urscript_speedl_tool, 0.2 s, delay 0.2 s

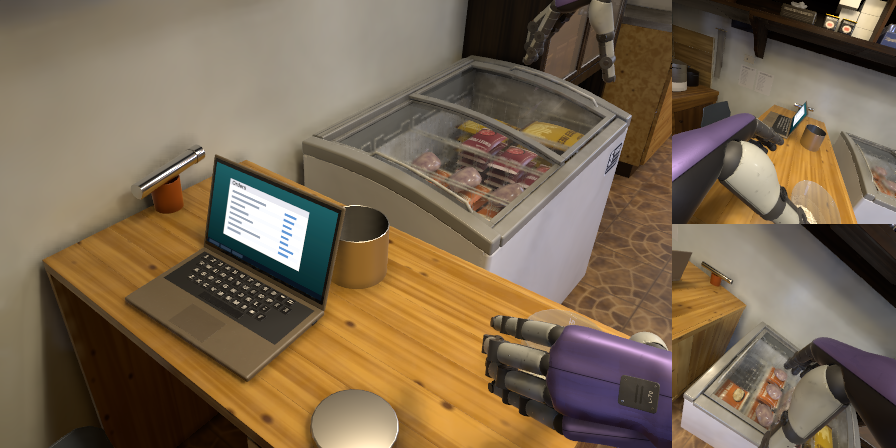R 568 531 1454, 0 100 0, -76 0 65, 168, tips 26 -18 216, 37 182 218, 7 183 219, -22 184 213, -49 181 180. L 335 644 627, 10 60 79, 98 6 -17, 168, tips 26 19 216, 37 -183 218, 7 -183 219, -22 -184 213, -49 -181 180. Camera 1765, 0 57 82, 100 0 0

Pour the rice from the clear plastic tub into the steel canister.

speedl(in_tool([0.000, 0.000, 0.000, 0.00, 0.00, 0.00]), a=5) # right
rq_move(0) # right
set_thumb([0.000, 0.000, 0.000]) # right
set_index([0.000, 0.000, 0.000]) # right
set_middle([0.000, 0.000, 0.000]) # right
set_ring([0.000, 0.000, 0.000]) # right
set_little([0.000, 0.000, 0.000]) # right
speedl(in_tool([-0.130, 0.070, 0.121, 0.03, 0.15, -0.10]), a=5) # left
rq_move(0) # left
set_thumb([0.000, 0.000, 0.000]) # left
set_index([0.000, 0.000, 0.000]) # left
set_middle([0.000, 0.000, 0.000]) # left
set_ring([0.000, 0.000, 0.000]) # left
set_little([0.000, 0.000, 0.000]) # left
